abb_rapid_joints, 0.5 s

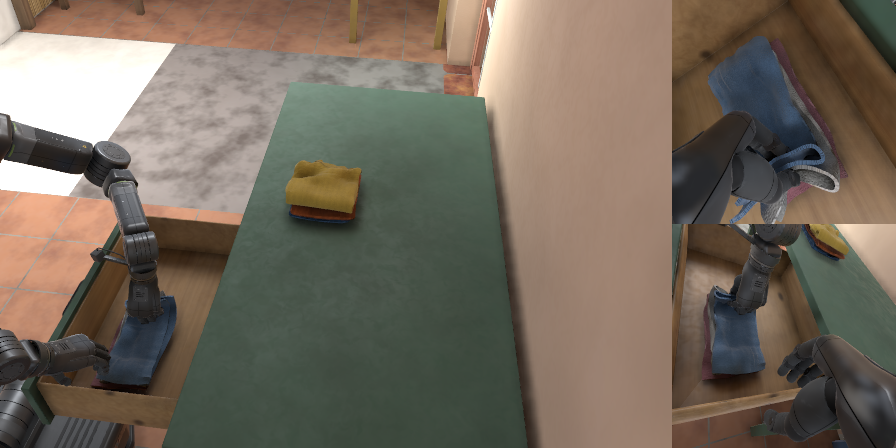R joints 31 47 -31 121 67 -75 -6, 394 -155 842, -7 5 -100, 58 82 0, 43, tips 15 18 125, 21 76 125, 4 75 125, -12 75 122, -27 78 110. L joints 53 32 -73 94 64 -80 -26, 392 131 691, -14 46 -88, -6 88 47, 6, tips 17 -33 125, 21 -54 126, 4 -55 125, -12 -51 120, -27 -49 109. Torso joints 255. Base. Camera 967 -752 1878, -7 73 -68, 99 12 2
T_ROB_R: MoveAbsJ [31.4,46.7,-30.9,121.3,67.2,-75.5,-5.5], vmax, fine, tool0;
T_ROB_R: g_MoveTo 42.6;
T_ROB_R: Set_thumb [15.2,17.9,124.6];
T_ROB_R: Set_index [20.7,75.7,125.2];
T_ROB_R: Set_middle [4.2,75.4,125.3];
T_ROB_R: Set_ring [-12.4,75.4,121.6];
T_ROB_R: Set_little [-27.2,77.5,109.7];
T_ROB_L: MoveAbsJ [52.6,32.0,-72.7,93.5,63.7,-79.8,-26.3], vmax, fine, tool0;
T_ROB_L: g_MoveTo 6.0;
T_ROB_L: Set_thumb [16.6,-33.2,125.2];
T_ROB_L: Set_index [21.4,-53.8,126.4];
T_ROB_L: Set_middle [3.6,-54.7,125.1];
T_ROB_L: Set_ring [-11.9,-50.7,120.1];
T_ROB_L: Set_little [-27.4,-49.3,109.4];
Set_torso [255.1];
Set_base [0.0,0.0,0.0];

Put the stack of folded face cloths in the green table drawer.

T_ROB_R: g_MoveTo 41.8;
T_ROB_R: Set_thumb [15.1,18.1,124.5];
T_ROB_R: Set_index [20.7,75.9,125.2];
T_ROB_R: Set_middle [4.2,75.4,125.2];
T_ROB_R: Set_little [-27.6,77.1,109.1];
T_ROB_L: MoveAbsJ [52.4,33.5,-72.4,94.4,64.1,-79.8,-27.0], vmax, fine, tool0;
T_ROB_L: g_MoveTo 0.0;
T_ROB_L: Set_thumb [22.1,-82.2,96.0];
T_ROB_L: Set_index [18.2,-25.1,111.1];
T_ROB_L: Set_middle [5.3,-41.9,119.0];
T_ROB_L: Set_ring [-11.5,-48.5,119.1];
T_ROB_L: Set_little [-27.5,-49.4,109.4];
